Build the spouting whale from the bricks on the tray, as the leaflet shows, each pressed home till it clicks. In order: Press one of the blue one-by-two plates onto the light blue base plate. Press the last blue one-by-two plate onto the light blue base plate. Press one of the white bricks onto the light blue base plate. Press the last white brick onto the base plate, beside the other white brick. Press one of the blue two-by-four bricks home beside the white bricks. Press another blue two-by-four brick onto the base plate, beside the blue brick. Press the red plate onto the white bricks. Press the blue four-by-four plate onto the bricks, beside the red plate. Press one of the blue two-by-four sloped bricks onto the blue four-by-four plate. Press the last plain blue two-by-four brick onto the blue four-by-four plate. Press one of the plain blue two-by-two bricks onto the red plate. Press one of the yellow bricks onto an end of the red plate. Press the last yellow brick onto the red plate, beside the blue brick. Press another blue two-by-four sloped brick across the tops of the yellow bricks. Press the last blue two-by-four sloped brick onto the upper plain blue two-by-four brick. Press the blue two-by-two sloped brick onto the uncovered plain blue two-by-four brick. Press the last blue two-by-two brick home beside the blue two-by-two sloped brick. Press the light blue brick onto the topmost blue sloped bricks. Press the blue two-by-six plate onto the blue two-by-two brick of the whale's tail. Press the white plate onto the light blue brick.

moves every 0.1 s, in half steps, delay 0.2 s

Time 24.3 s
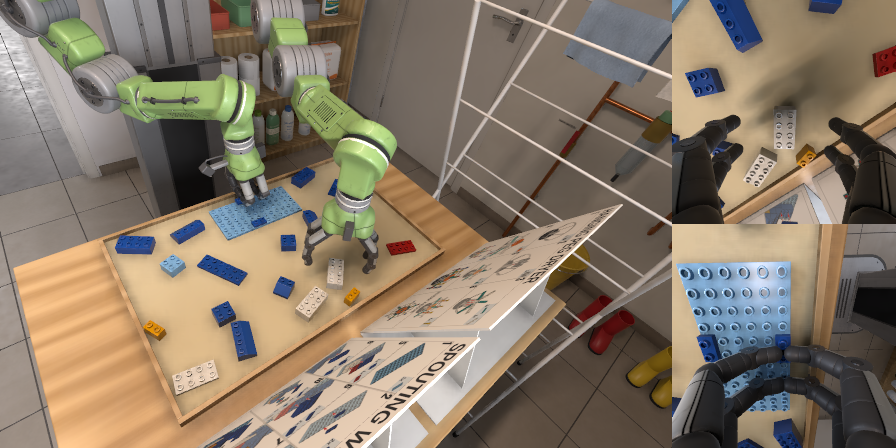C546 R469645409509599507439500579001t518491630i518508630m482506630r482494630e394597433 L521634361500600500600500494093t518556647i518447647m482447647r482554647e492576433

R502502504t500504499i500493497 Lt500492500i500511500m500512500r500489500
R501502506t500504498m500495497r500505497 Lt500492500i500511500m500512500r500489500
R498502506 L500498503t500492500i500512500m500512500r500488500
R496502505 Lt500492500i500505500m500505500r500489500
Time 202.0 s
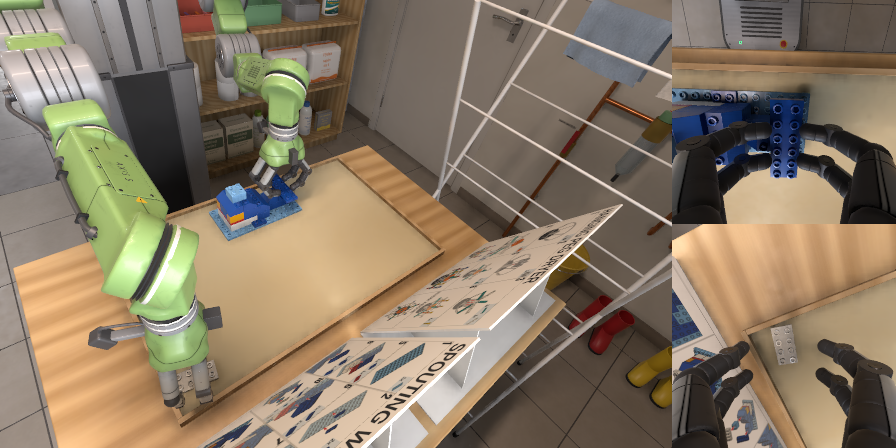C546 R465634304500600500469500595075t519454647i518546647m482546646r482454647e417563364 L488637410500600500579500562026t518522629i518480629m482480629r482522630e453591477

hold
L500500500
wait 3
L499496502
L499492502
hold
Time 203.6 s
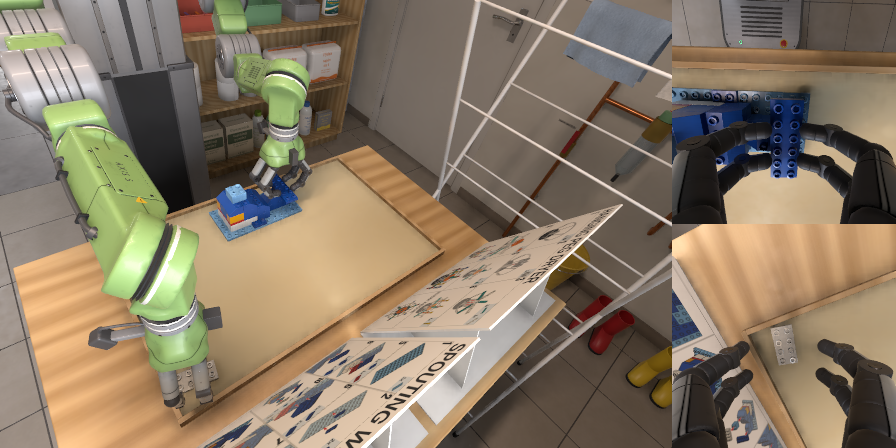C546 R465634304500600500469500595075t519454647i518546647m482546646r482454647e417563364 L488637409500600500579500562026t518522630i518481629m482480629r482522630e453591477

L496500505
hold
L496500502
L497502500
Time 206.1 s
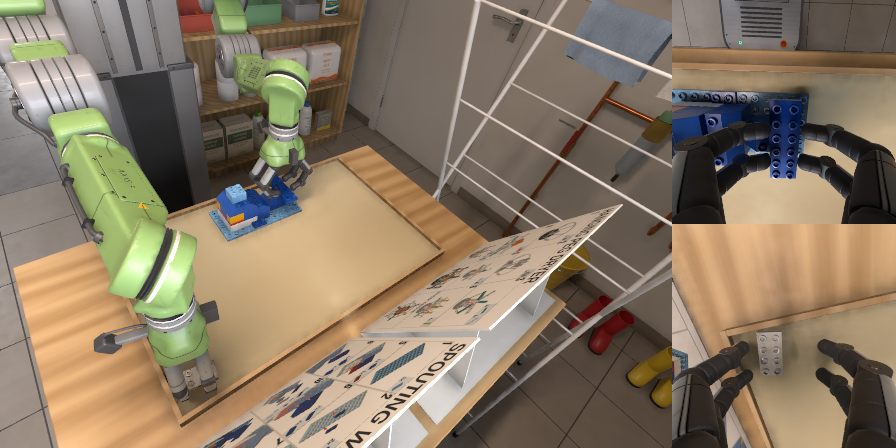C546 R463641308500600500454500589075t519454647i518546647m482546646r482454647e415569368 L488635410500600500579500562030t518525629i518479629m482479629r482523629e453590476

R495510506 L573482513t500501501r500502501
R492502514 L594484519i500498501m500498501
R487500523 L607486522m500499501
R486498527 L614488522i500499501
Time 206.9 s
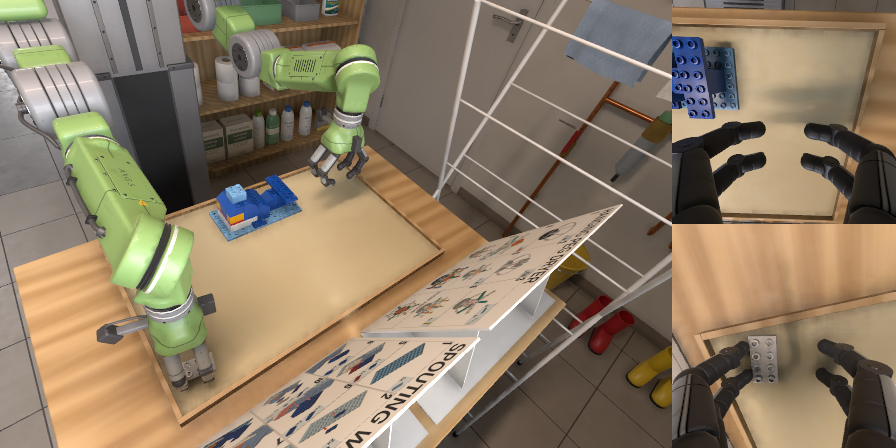C546 R460644314500600500454500589075t519454647i518546647m482546646r482454647e410574375 L525628416499600500579501562037t518527630i518474631m482474630r482526630e471583464

R495492506 L559498512
R498484499 L535498507
R500480497 L513498503
R500482497 L502498501
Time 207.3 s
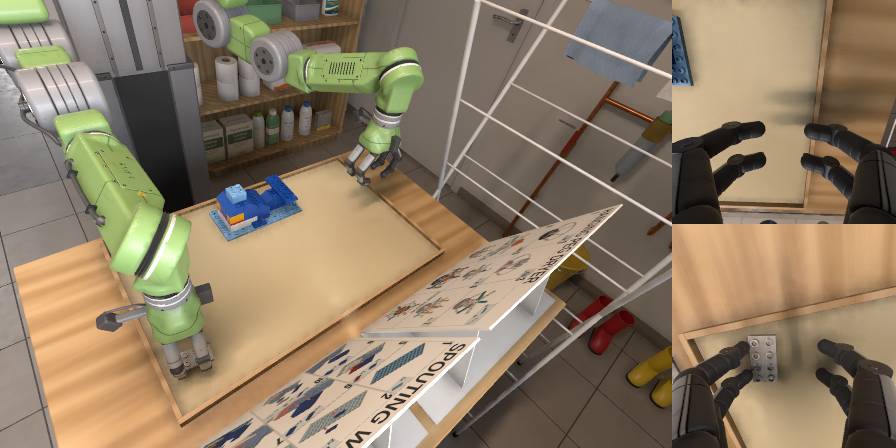C546 R459643317500600500454500589075t519454647i518546647m482546646r482454647e409574376 L542628419499600500579501562037t518527630i518474631m482474630r482526630e480581461

R500488493
R505496486
R509500482
R509502482
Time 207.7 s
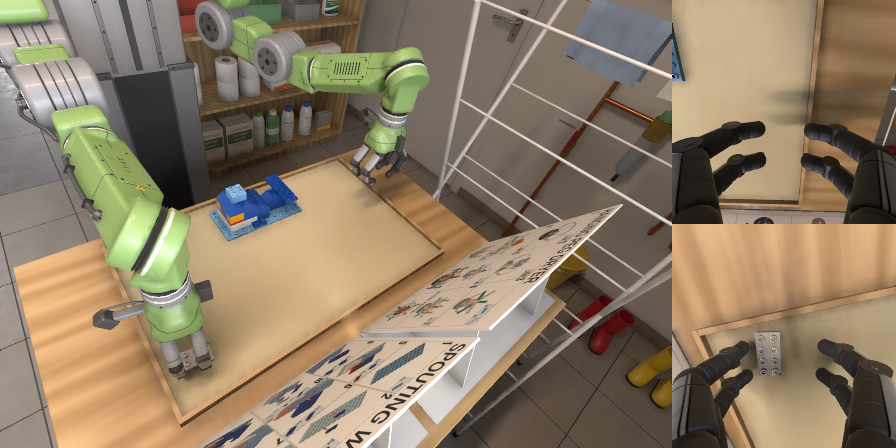C546 R459640315500600500454500589075t519454647i518546647m482546646r482454647e411572374 L543627420500600500579500562037t518527630i518474631m482474630r482526630e480582461

R503500490
hold
hold
hold
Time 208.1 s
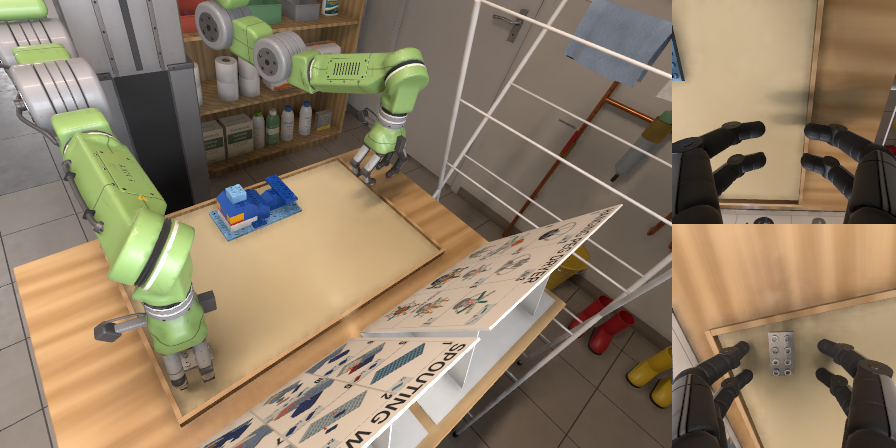C546 R461641312500600500454500589075t519454647i518546647m482546646r482454647e412571372 L543628419500600500579500562037t518527630i518474631m482474630r482526630e480582461

hold
hold
R500500500
R498502499
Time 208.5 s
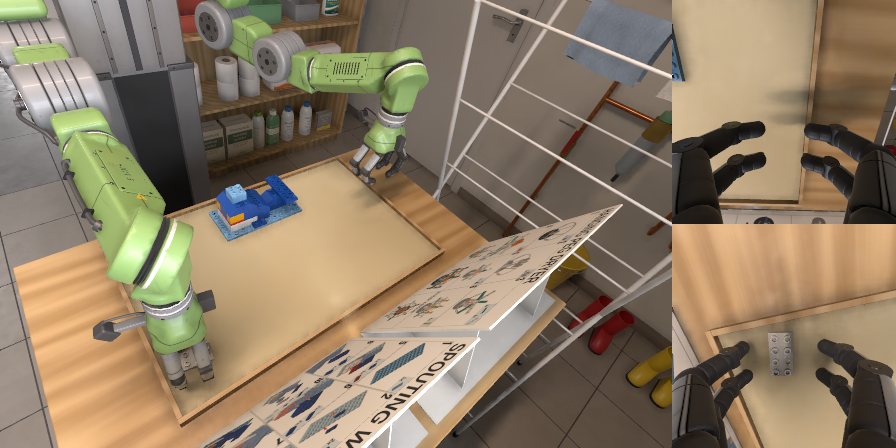C546 R461641312500600500454500589075t519454647i518546647m482546646r482454647e412571372 L543627420500600500579500562037t518527630i518474631m482474630r482526630e480582461

hold
hold
hold
R499502502t500506495i500494495m500494495r500506495
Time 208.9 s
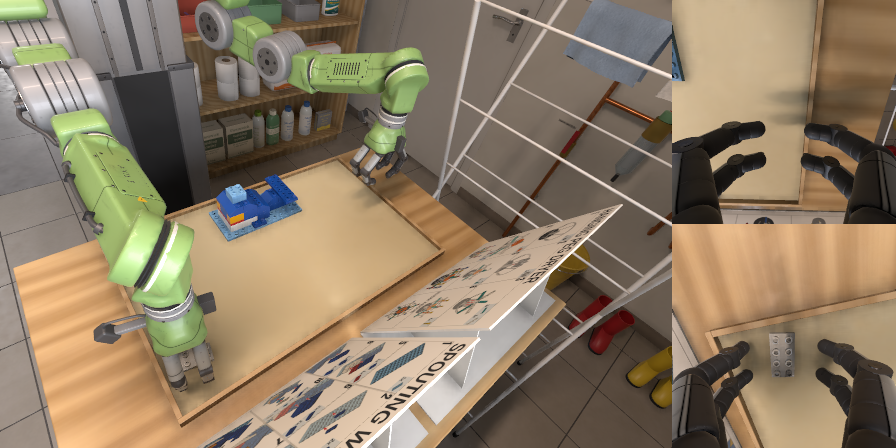C546 R461641312500600500454500589075t519454647i518546647m482546646r482454647e412571372 L543628419500600500579500562037t518527630i518474631m482474630r482526630e480582461

R500504500t500510490i500489487m500489487r500511488e502508497
R500506500t500512486i500487485m500487485r500513485
R499508502t500511489i500489489m500489489r500511489
R500508500i500497495m500497495r500503495
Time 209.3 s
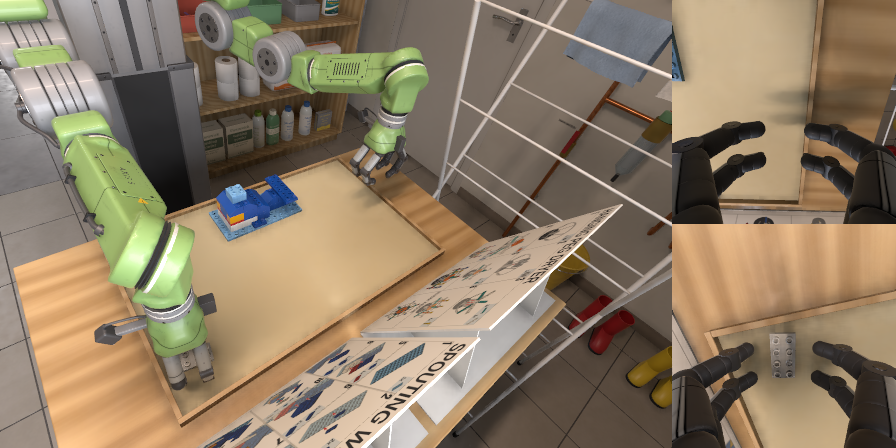C546 R461642312500600500454500589053t518465637i518534635m482534635r482466636e413572371 L543628420500600500579500562037t518527630i518474631m482474630r482526630e480582461

R500510500t500504498i500497499m500497499r500503499
R500512500t500501503i500494497m500494497r500507497
R499514502t500493504i500498500m500498500r500502500
R499516502t500499498
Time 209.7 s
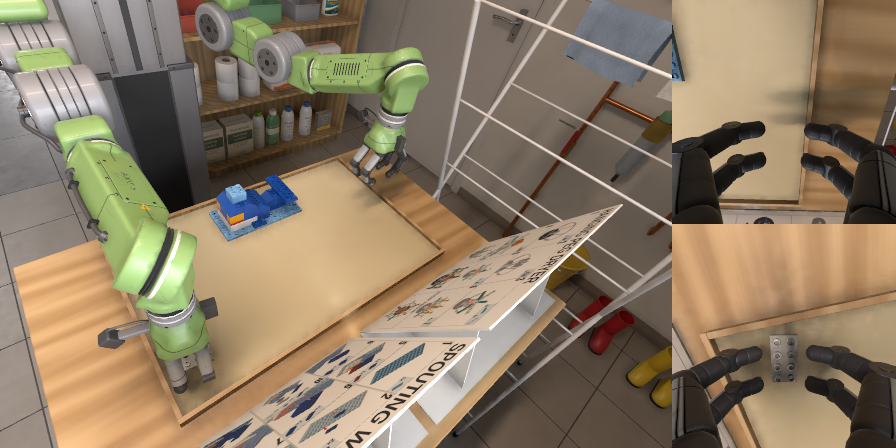C546 R462645311500600500454500589040t519472632i518528630m482528630r482472630e413573371 L543628420500600500579500562037t518527630i518474631m482474630r482526630e480582461

R498520503t500502496r500498501
Rt500507496i500491497m500491497r500509497
R499504502t500499499i500501500m500501500r500499500
Rt500500501
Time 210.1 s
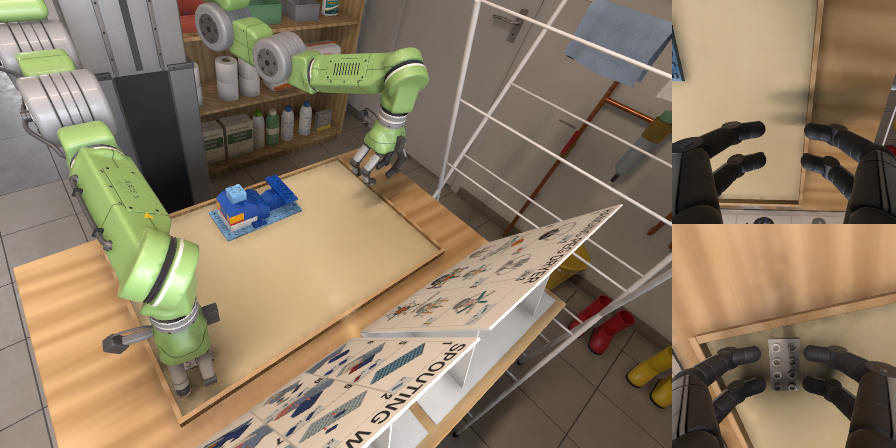C546 R462648311500600500454500589037t519472630i518526630m482526630r482474630e413575371 L543628419500600500579500562037t518527630i518474631m482474630r482526630e480582461

Rt500499501
hold
R496498502
R496500502t500507499i500494500m500495500r500506500
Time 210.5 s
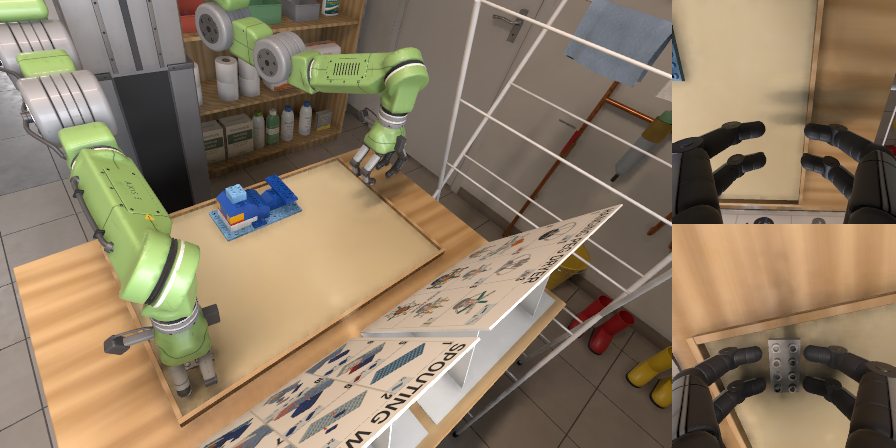C546 R462649311500600500454500589040t519471631i518528630m482528630r482472631e413575371 L543628420500600500579500562037t518527630i518474631m482474630r482526630e480582461

Rt500513499i500489500m500489500r500512500
R499502502t500512500i500488500m500488500r500512500
Rt500505500i500498500m500493500r500505500
Rt500497498i500496497m500497498r500502498
Rt500498497i500493496m500495496r500504496
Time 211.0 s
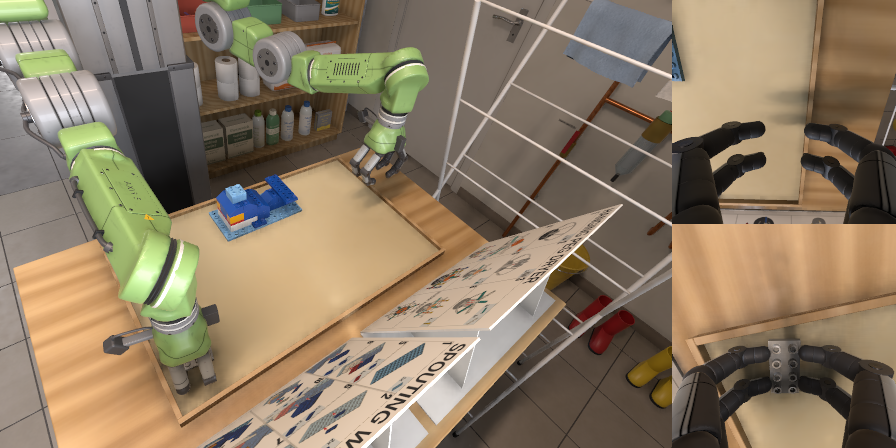C546 R462648311500600500454500589026t519480632i518522632m482522631r482480632e413575371 L543627420500600500579500562037t518527630i518474631m482474630r482526630e480582461

Ri500494497m500495497r500504497
Ri500496499m500496498
Rm500497499
hold
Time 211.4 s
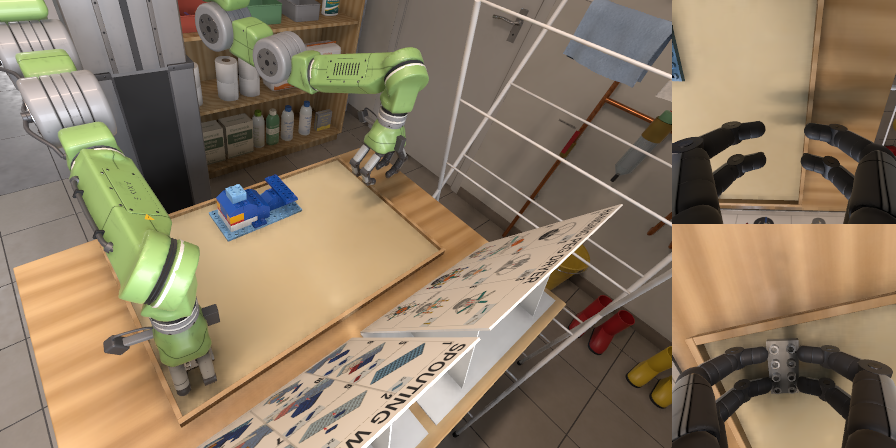C546 R462649311500600500454500589026t519477629i518520630m482521630r482479630e413575371 L543628420500600500579500562037t518527630i518474631m482474630r482526630e480582461

R497500500
R497496500
R498484506
R499470514t500501500m500496499
R498460532500498500500t500502500r500505499
R500458553500496500500i500496498m500495498r500506498
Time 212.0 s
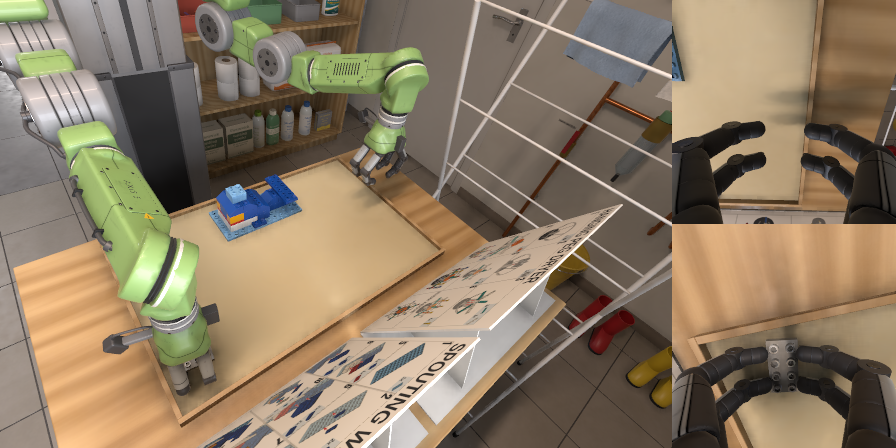C546 R462647312500600500454500589026t519477629i518520630m482521630r482479630e413574372 L543628419500600500579500562037t518527630i518474631m482474630r482526630e480582461

R500460576500496500500t500503499i500495498m500494498r500507497e483512552
R504460596500494500500i500494497m500493497r500508496e480518563
R504462609502494501500t500504498i500493497m500492497r500509496e479510567 Le501500498
R503464614502492501500m500491496r500510495
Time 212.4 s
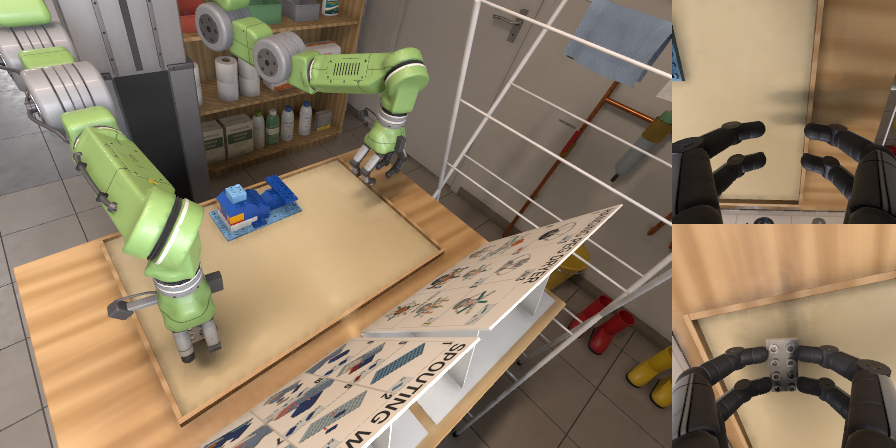C546 R462638325500600499452501588026t519478630i518520630m482521630r482479630e408577384 L543627420500600500579500562037t518527630i518474631m482474630r482526630e480581461

R503466614502492501500t500505498i500492496r500511495
R503468614502492501500i500491495m500490495r500512494
R503468614502494501500t500506497i500490495m500489495e481514551
R503468614502494501500i500489495m500488494r500513493
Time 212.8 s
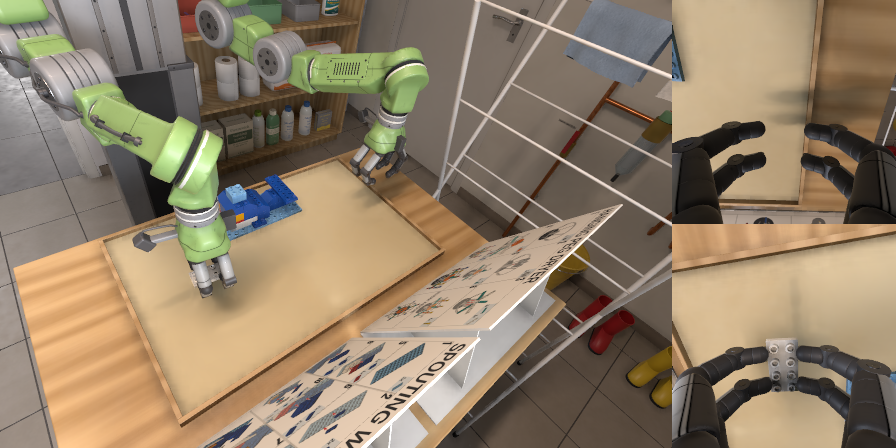C546 R463630349500600499447501585025t519478630i518520630m482521630r482479630e402578398 L543628420500600500579500562037t518527630i518474631m482474630r482526630e480582461

R503472614502492501500t500507497i500488495m500487494r500514493
R505474612502492501500
R504484606504494501500
R504496594504494501500i500488494
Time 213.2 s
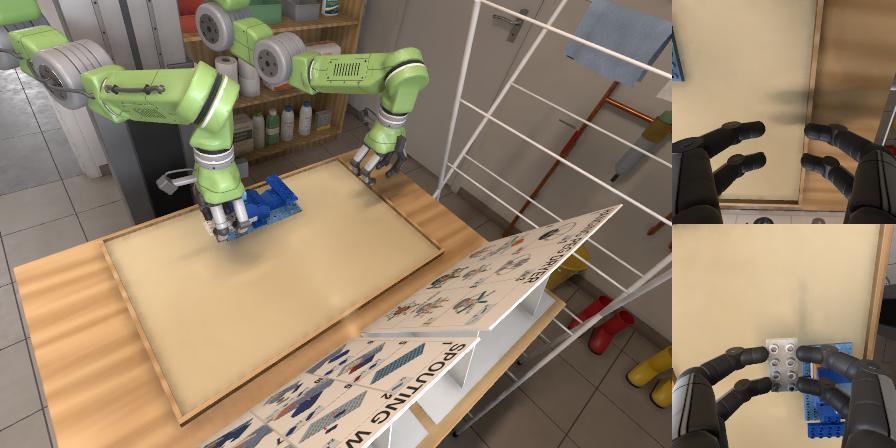C546 R465624373500600498443502582025t519478630i518520630m482521630r482479630e397579409 L543628420500600500579500562037t518527630i518474631m482474630r482526630e480582461

R501504571502494501500
R500508546
R499506524
R497502510
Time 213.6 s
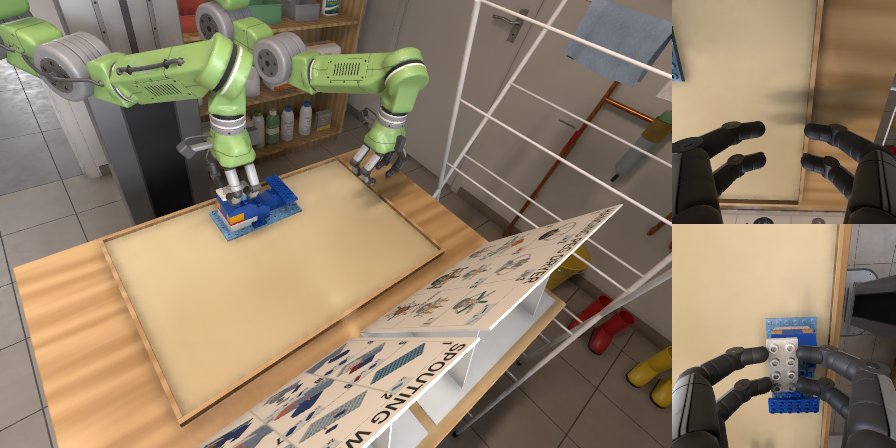C546 R466623390500600499439501580025t519478630i518520630m482521630r482479630e394580413 L543628420500600500579500562037t518527630i518474631m482474630r482526630e480582461

hold
hold
hold
hold
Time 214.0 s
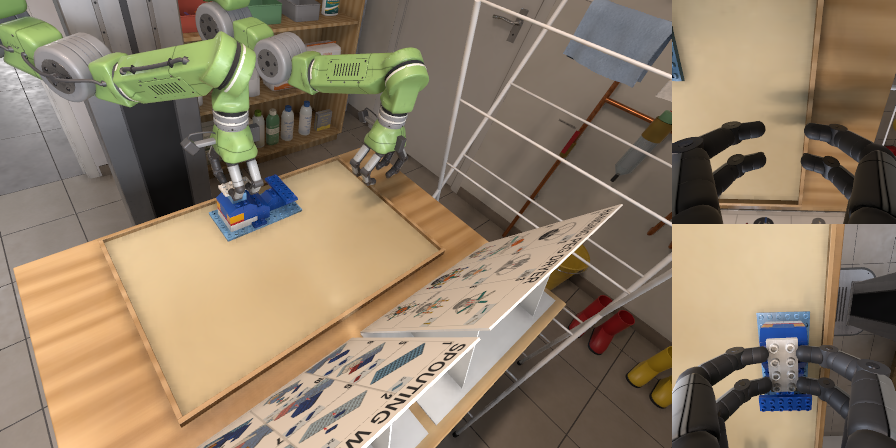C546 R466624392500600499439500580025t519478630i518520630m482521630r482479630e394581414 L543628420500600500579500562037t518527630i518474631m482474630r482526630e480582461

R497502500500502500500
R497506500500504500500
R497506500
R497506500
R496508502
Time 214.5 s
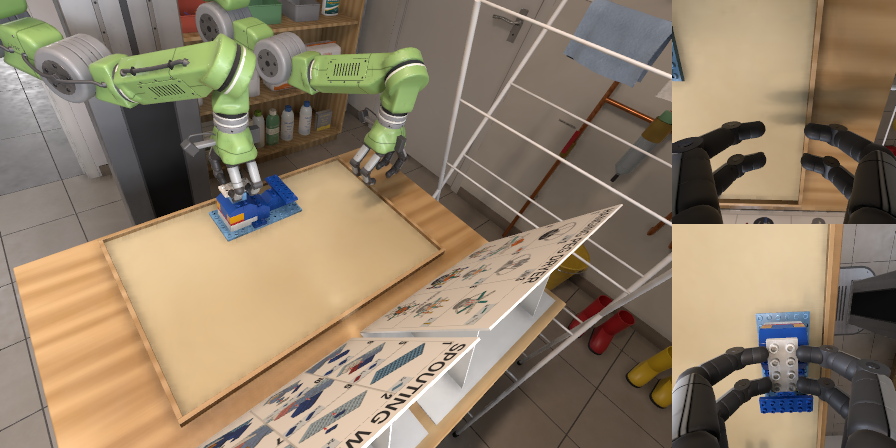C546 R466625392499600500441500581025t519478630i518520630m482521630r482479630e394581414 L543628420500600500579500562037t518527630i518474631m482474630r482526630e480582461

R496514502
R496520502
R496528502
R496534502
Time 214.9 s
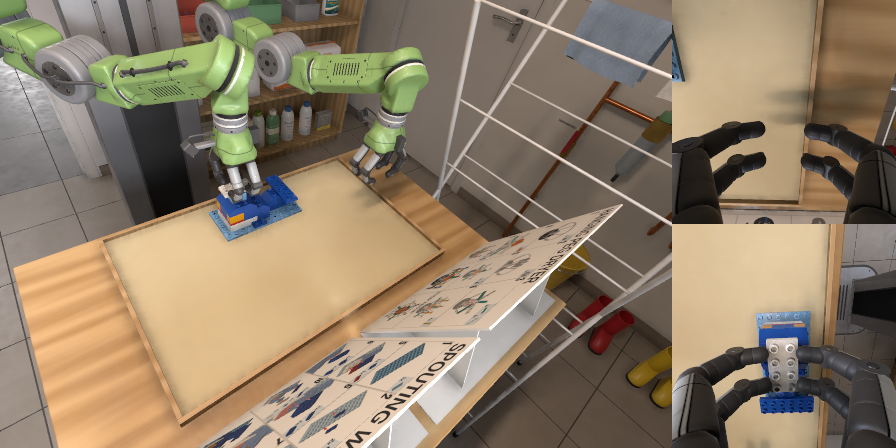C546 R466625392501600499441501581026t519478629i518520630m482521629r482479630e394582414 L543627420500600500579500562037t518527630i518474631m482474630r482526630e480582461

R496536502
R494536501
R494534501
R494522501
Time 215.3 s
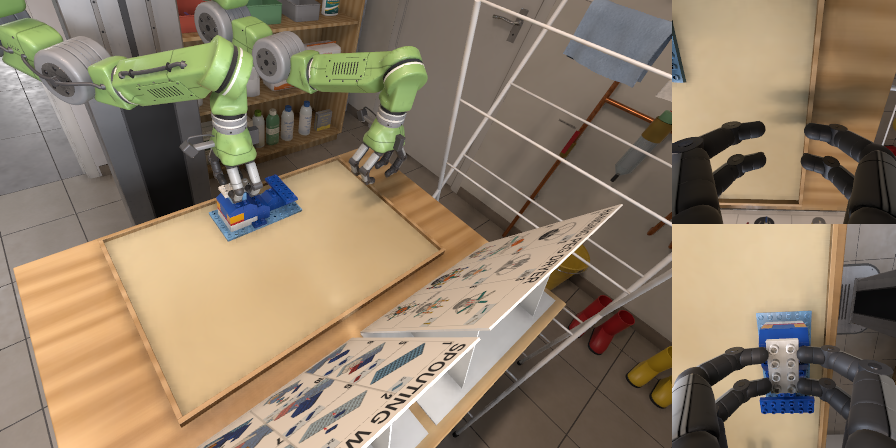C546 R466625392502600499441502580026t519478628i518520628m482521628r482479629e394583414 L542627420500600500579500562037t518527630i518474631m482474630r482526630e480582461

R496512502
R496510502
hold
R496510502
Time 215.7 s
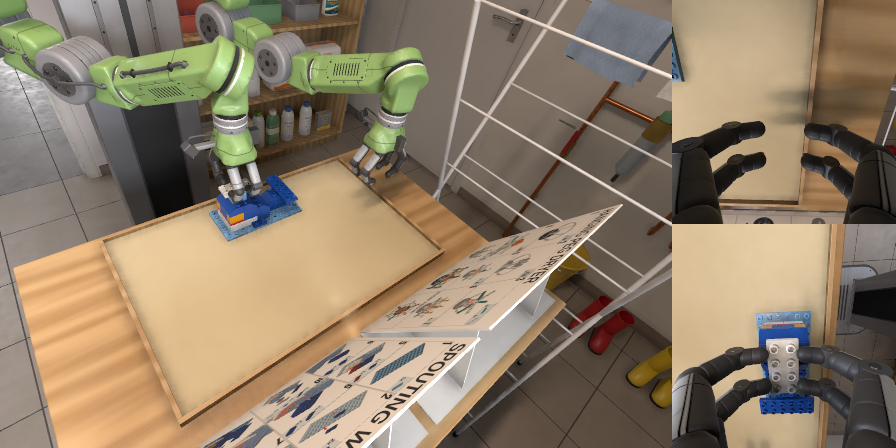C546 R466625392500600499441501581026t519478629i518520629m482521629r482479629e394582414 L543628420500600500579500562037t518527630i518474631m482474630r482526630e480582461

Re504534498
hold
hold
R494510501
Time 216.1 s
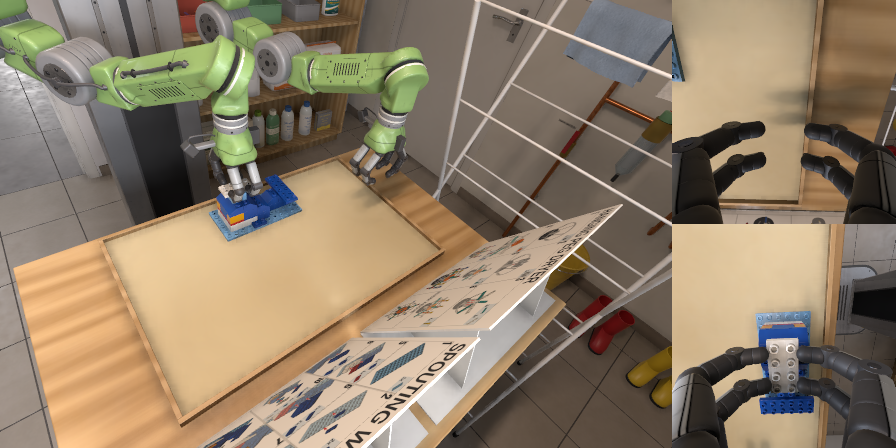C546 R466625392500600499441501581026t519478629i518520629m482521629r482479629e394583414 L543627420500600500579500562037t518527630i518474631m482474630r482526630e480582461

hold
R494512501
R494514501
hold
R493516500
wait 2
R494516501
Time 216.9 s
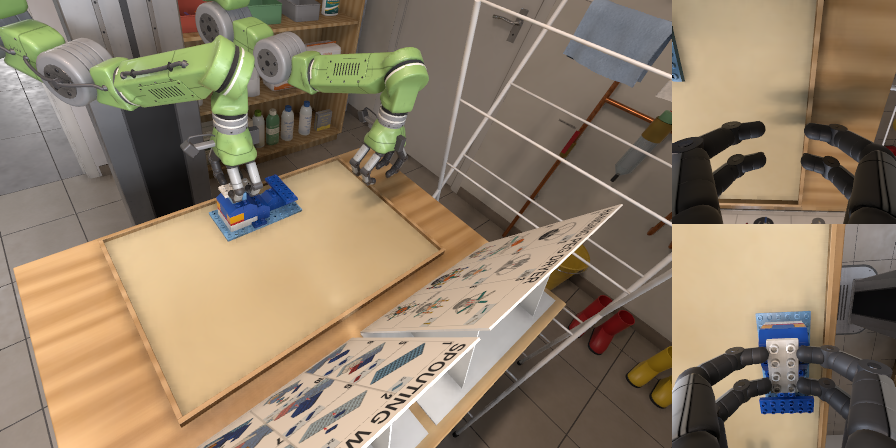C546 R466625392500600499441501581026t519478629i518520629m482521629r482479629e394583414 L543628420500600500579500562037t518527630i518474631m482474630r482526630e480582461

R496516502
hold
R495516504
R493516502
hold
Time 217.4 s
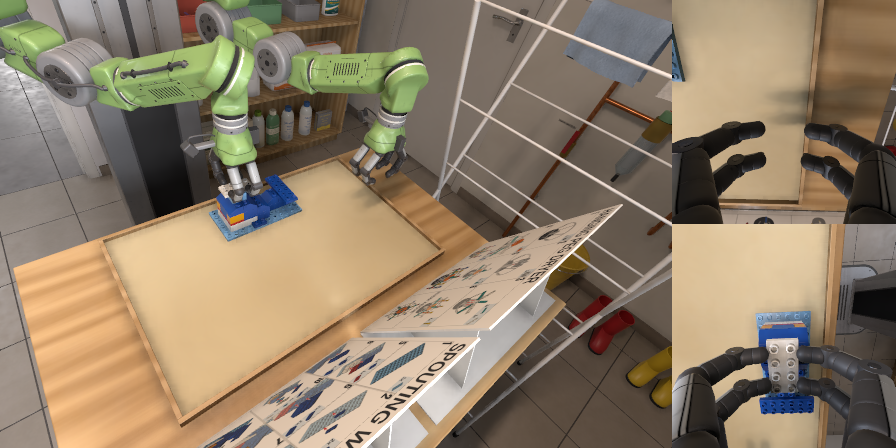C546 R466625392500600499441501581026t519478629i518520629m482521629r482479629e394583414 L543627420500600500579500562037t518527630i518474631m482474630r482526630e480582461

R493520502
R494526501
R494536501
R494544501
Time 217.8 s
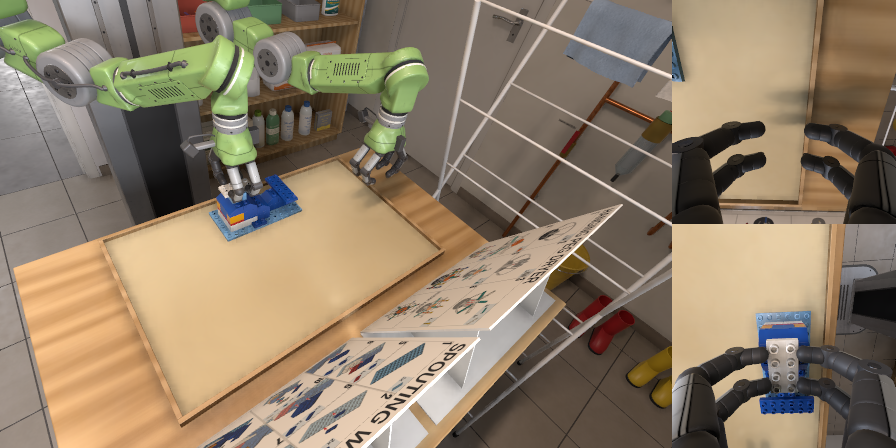C546 R466625392501600499441501581026t519478629i518520629m482521629r482479629e394583414 L543627420500600500579500562037t518527630i518474631m482474630r482526630e480582461

R493552502
R494556501
R494556501
R494536501
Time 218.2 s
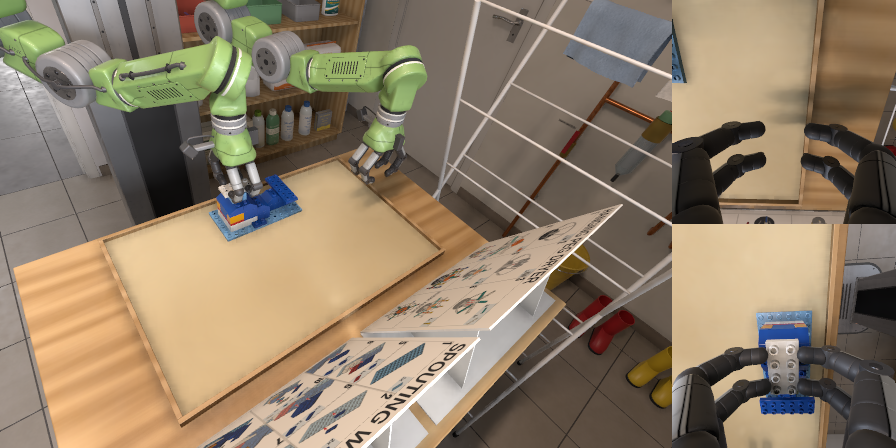C546 R465628392501600499441502581026t519478628i518520626m482520626r482479626e394585414 L542627420500600500579500562037t518527630i518474631m482474630r482526630e480582461

R494520501
R494506501
R496504499
hold
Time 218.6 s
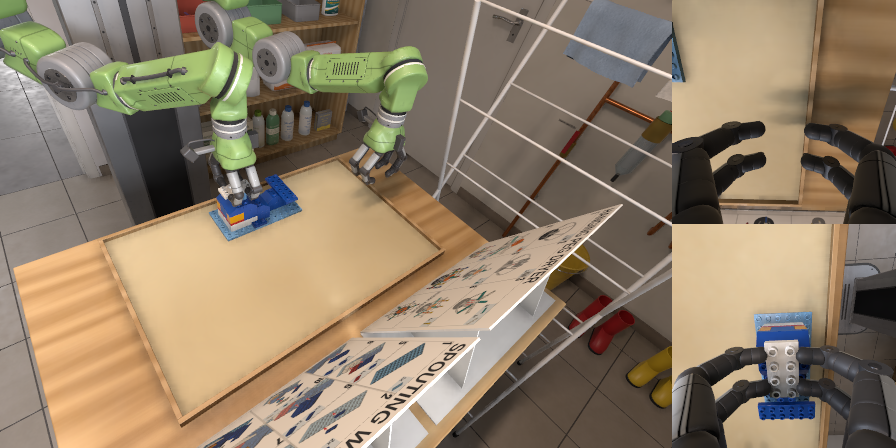C546 R465627392500600499441501581025t519478629i518519627m482520627r482479628e394585414 L543628420500600500579500562037t518527630i518474631m482474630r482526630e480582461

Re503524500
hold
Re500518500
hold
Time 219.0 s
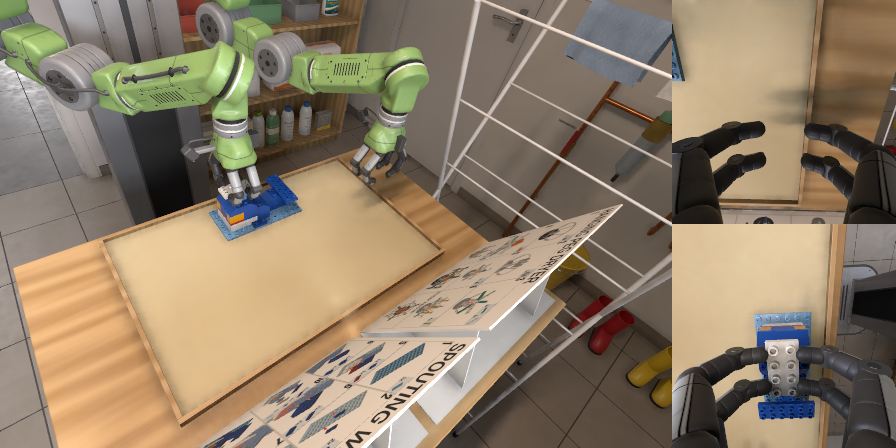C546 R465627392500600500441500581025t519478629i518520628m482521628r482479628e394586414 L543627420500600500579500562037t518527630i518474631m482474630r482526630e480582461

hold
R496504502
R496498502i500487495m500487495
R496494502
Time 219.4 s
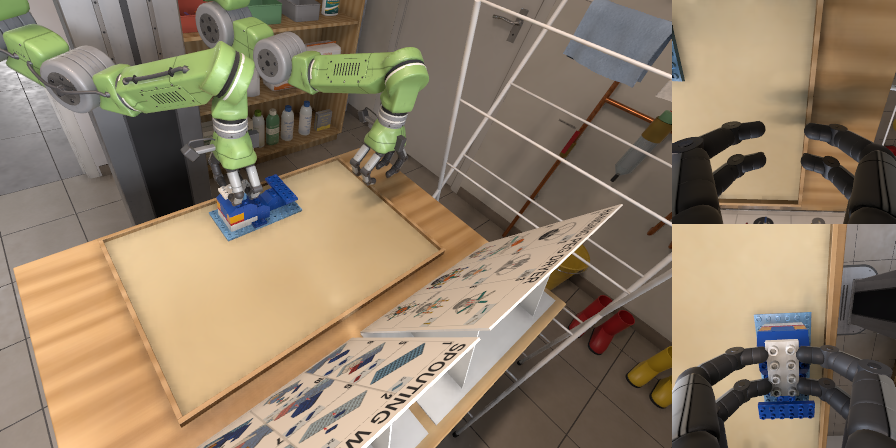C546 R465627392500600499441500581025t519478629i518520629m482520628r482479629e394586414 L543628420500600500579500562037t518527630i518474631m482474630r482526630e480582461

R497490500
hold
hold
hold
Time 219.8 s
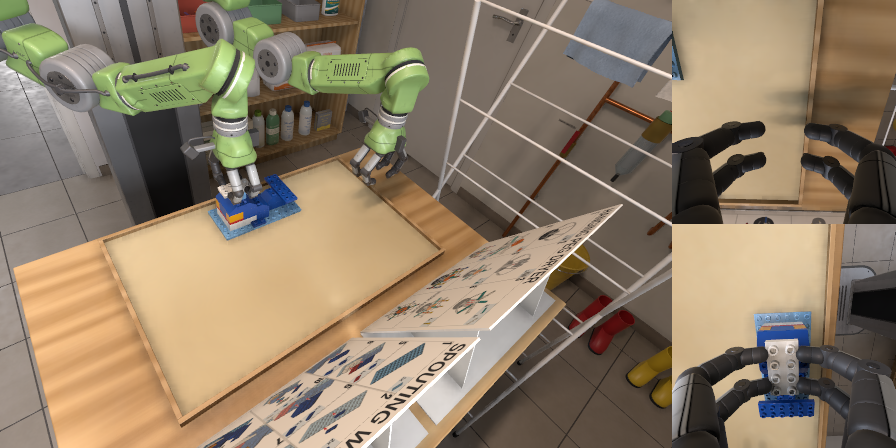C546 R465626392499600500441500581025t519478630i518520629m482520629r482479630e394585414 L543628420500600500579500562037t518527630i518474631m482474630r482526630e480582461

R497498500
hold
R497496500
R496494502
R496496502
R497500500t500506498i500487494r500515493
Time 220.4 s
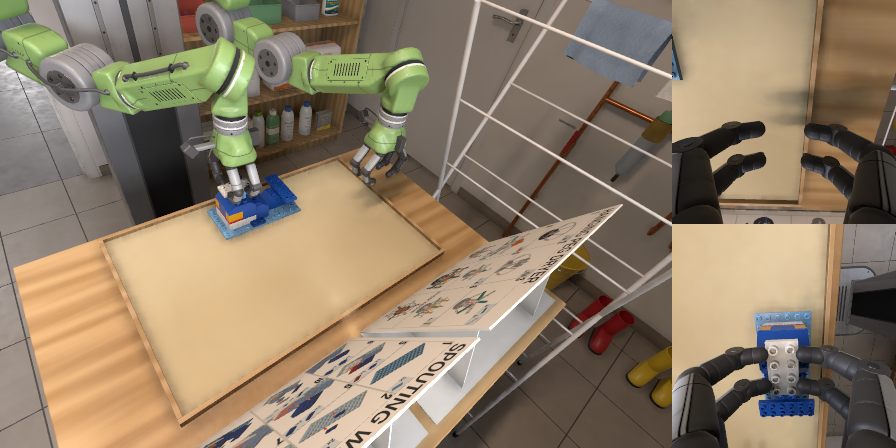C546 R465625392499600499441500581025t519478630i518519629m482520629r482479630e394585414 L543628420500600500579500562037t518527630i518474631m482474630r482526630e480582461

R497502500
R496502499
R497500498
R500498500
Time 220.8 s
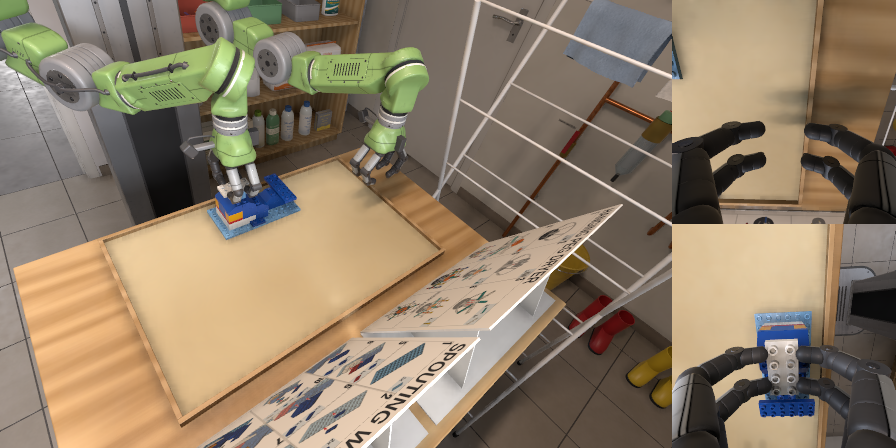C546 R465626392499600499441500581026t519477630i518519629m482520629r482479630e394585414 L543628420500600500579500562037t518527630i518474631m482474630r482526630e480582461

hold
R500498503
R498498503
hold
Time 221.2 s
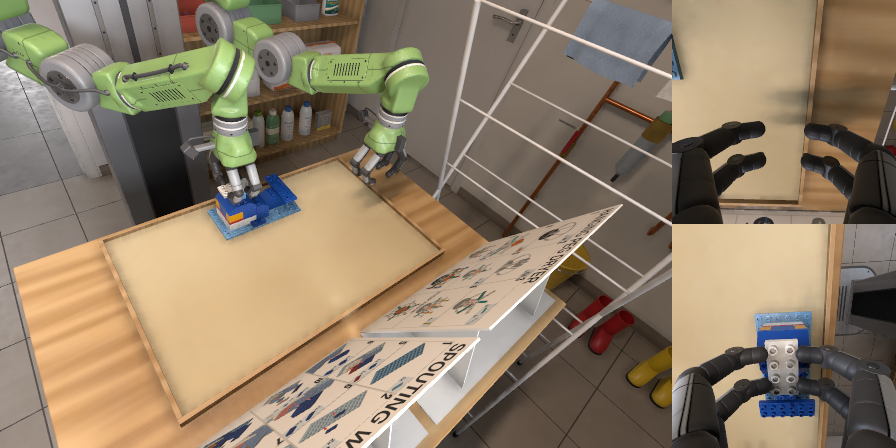C546 R465626392499600499441500581026t519477630i518519629m482520629r482479630e395585414 L543628420500600500579500562037t518527630i518474631m482474630r482526630e480582461

R496498502
R494500501
R496504499
R498510499
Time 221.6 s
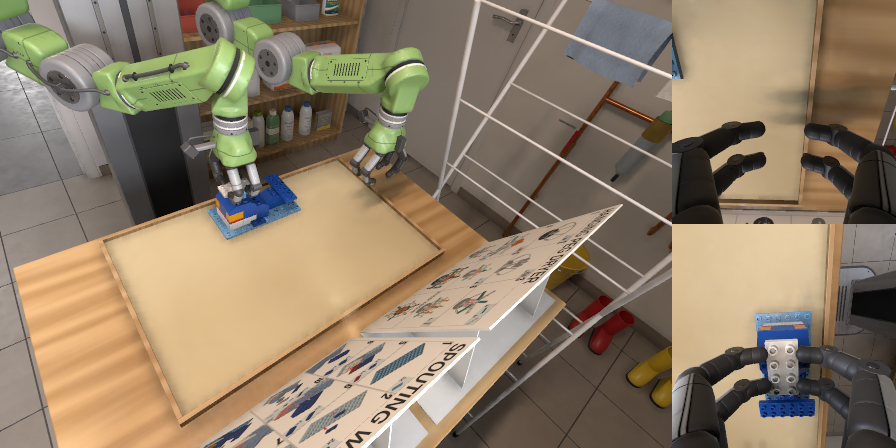C546 R465626393499600499441500581026t519477630i518519629m482520629r482479630e394585414 L543628420500600500579500562037t518527630i518474631m482474630r482526630e480582461

R500516500
R497522500
R497528500
R497532500t500507496i500488496m500487496r500515495
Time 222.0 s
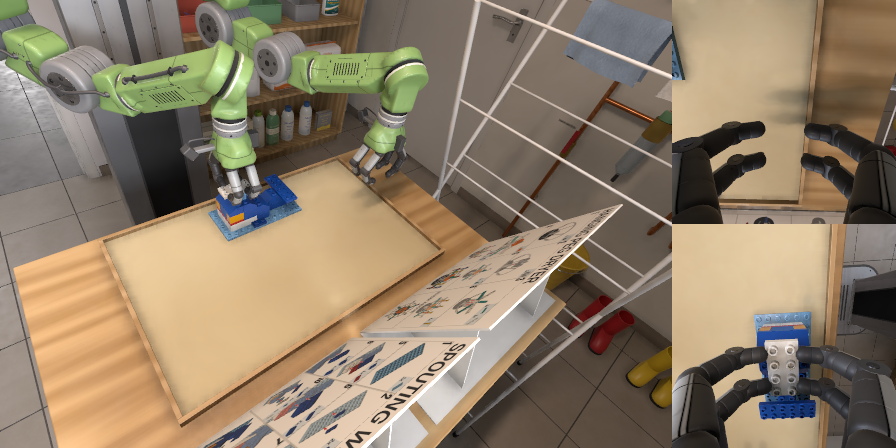C546 R465627392501600499441501581026t519477630i518519628m482520628r482479629e394587414 L542627420500600500579500562037t518527630i518474631m482474630r482526630e480582461

R497532500
R497528500
R497514500
R497500500
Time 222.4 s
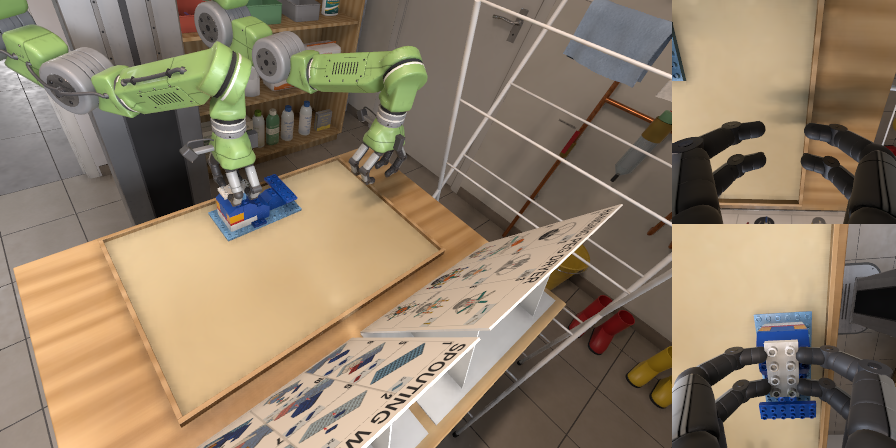C546 R465628392502600499441502581025t519477629i518519627m482520627r482479628e394587414 L542627420500600500579500562037t518527630i518474631m482474630r482526630e480582461

R497498500
hold
R496500502
hold
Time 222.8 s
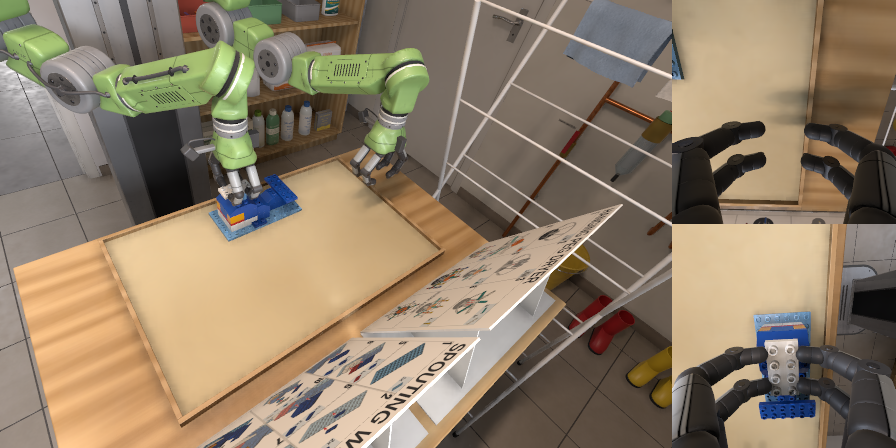C546 R465627392500600500441500581026t519477629i518519629m482521629r482479629e394586414 L543628419500600500579500562037t518527630i518474631m482474630r482526630e480582461

R496500502
R496496502i500487494m500487494
R497492500
R497488500
R497486500
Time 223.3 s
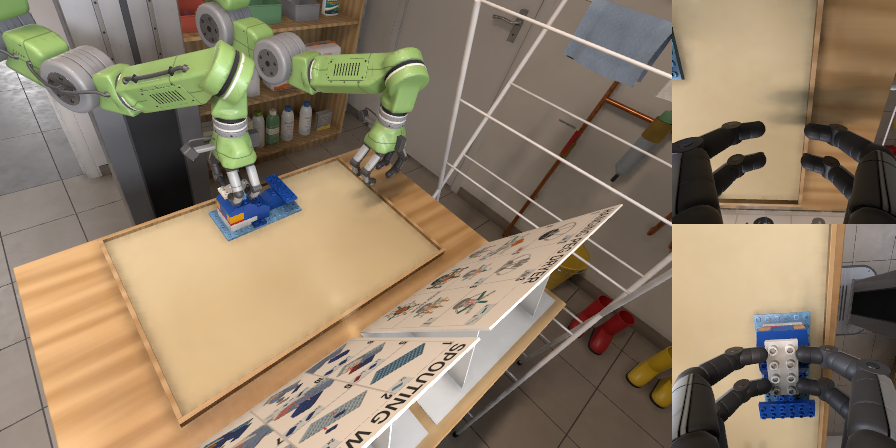C546 R465627393500600500441500581026t519477629i518519629m482520629r482479630e394586414 L543628420500600500579500562037t518527630i518474631m482474630r482526630e480582461

hold
Rt500507497r500516492
hold
hold
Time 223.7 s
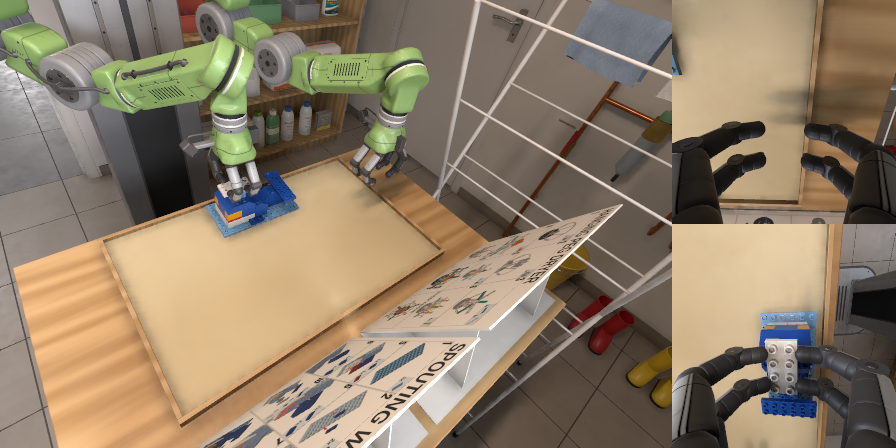C546 R465625392500600499441500581025t519477630i518519629m482519629r482478631e394585414 L543628420500600500579500562037t518527630i518474631m482474630r482526630e480582461

hold
R493498510494502495500
R487500517489502491500
R487498513492502494500
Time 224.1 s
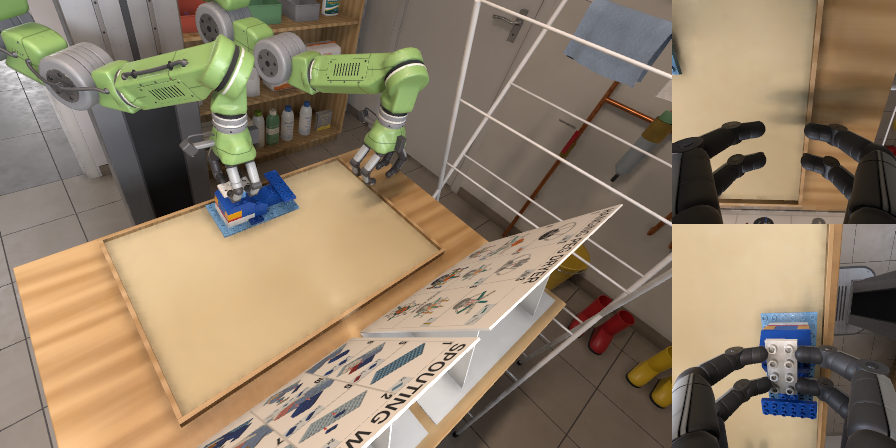C546 R465625392500600499441501581025t519477630i518518629m482519629r482478631e393585414 L543628420500600500579500562037t518527630i518474631m482474630r482526630e480582461

hold
Ri500489495m500489495r500517491
R500502500
R498504499
